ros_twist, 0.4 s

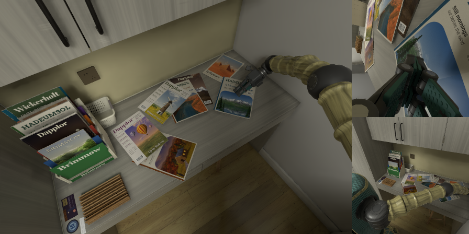R 849 -535 62, 4 84 -55, -2 -55 -84, 0. Base. Camera 340 66 909, 52 -20 -83, -46 -89 -7

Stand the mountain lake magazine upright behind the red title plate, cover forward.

twist: {linear: {x: -0.004, y: -0.011, z: -0.056}, angular: {x: 0.02, y: 0.01, z: 0.00}}
gripper: {position: 0.000}
cmd_vel: {linear: {x: 0.000, y: 0.000}, angular: {z: 0.000}}
